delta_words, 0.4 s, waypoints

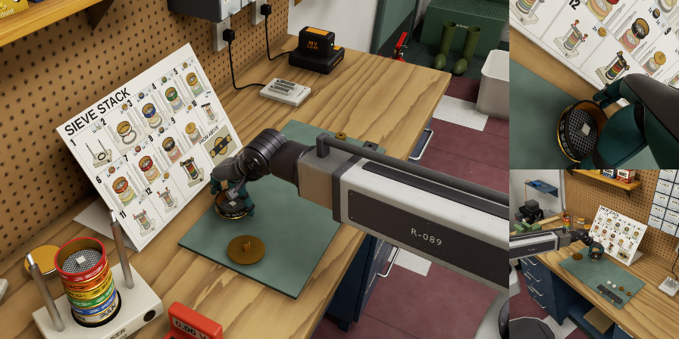R -48 756 804, 10 99 10, -73 0 68, 92, tips 15 -7 123, 24 100 120, 6 100 123, -8 32 78, -18 32 70. Base. Camera 794, 0 64 77, 100 0 0

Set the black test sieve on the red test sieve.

R down 4 tipaway 0 close 6t500506500i499497501m500497500r500500499l500500499 B500501500
